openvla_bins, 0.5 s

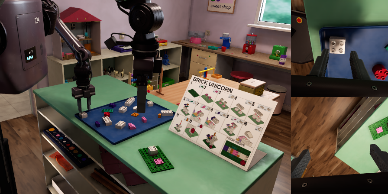R -8 4 683, -5 92 38, 4 -38 92, 110. L -324 60 1350, -5 92 38, 81 -19 56, 38. Base. Camera 644, 5 -92 -38

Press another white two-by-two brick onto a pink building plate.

128 128 128 128 128 128 255 125 130 131 128 126 127 89 128 128 128
